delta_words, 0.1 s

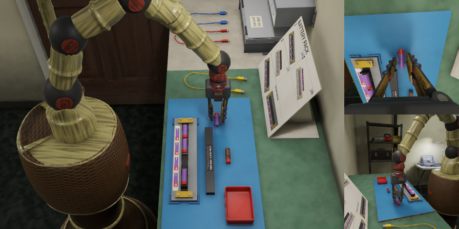R 97 1276 1147, -1 100 0, 100 1 -3, 30. Camera 1320, -5 74 67, 100 6 0

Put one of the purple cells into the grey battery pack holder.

R down 4 near 1 tipaway 0 close 30
